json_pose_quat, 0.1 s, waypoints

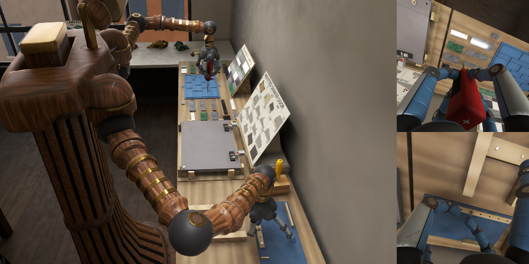R 566 -391 75, 0 0 -100, 65 76 0, 20, tips 0 -20 163, 145 0 158, 0 19 163, -146 0 158. L 618 641 290, 0 1 -100, -83 56 1, 35, tips 0 30 176, 26 -1 176, -1 -25 176, -29 1 176. Base. Camera 181 -1121 1097, 17 80 -57, 98 -21 -1
{"right": {"position": [0.566, -0.391, 0.075], "rotation": [0.003, -0.345, -0.939, 0.000], "gripper": 0.020, "thumb": [0.000, -0.020, 0.163], "index": [0.145, 0.000, 0.158], "middle": [0.000, 0.019, 0.163], "ring": [-0.146, 0.000, 0.158]}, "left": {"position": [0.618, 0.641, 0.290], "rotation": [0.002, -0.468, 0.884, 0.007], "gripper": 0.035, "thumb": [0.000, 0.030, 0.176], "index": [0.026, -0.001, 0.176], "middle": [-0.001, -0.025, 0.176], "ring": [-0.029, 0.001, 0.176]}, "base": [0.000, 0.000, 0.000]}

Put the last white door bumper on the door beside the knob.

{"right": {"position": [0.581, -0.422, 0.067], "rotation": [0.001, -0.355, -0.935, 0.000], "gripper": 0.019, "thumb": [0.000, -0.019, 0.163], "index": [0.144, 0.000, 0.159], "middle": [0.000, 0.020, 0.163], "ring": [-0.145, 0.000, 0.159]}, "left": {"position": [0.618, 0.641, 0.292], "gripper": 0.021, "thumb": [-0.001, 0.007, 0.163], "index": [-0.007, 0.001, 0.155], "middle": [-0.002, 0.005, 0.158], "ring": [0.004, 0.001, 0.155]}}
